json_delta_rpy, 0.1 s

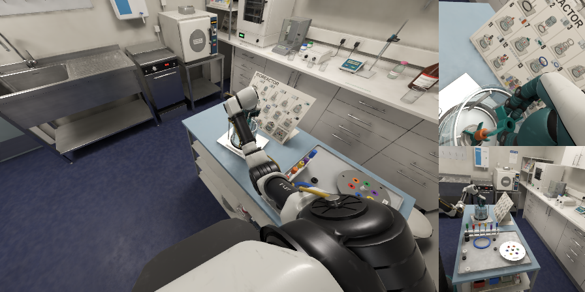R 553 -428 174, 0 0 -100, 61 -80 0, 18, tips 15 28 125, 24 59 126, 7 63 126, -10 43 56, -22 42 51. Base. Head -25 50. Camera 62 -37 688, 58 -27 -77, -42 -91 0

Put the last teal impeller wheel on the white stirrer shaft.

{"arm": {"grip": 0.03}}
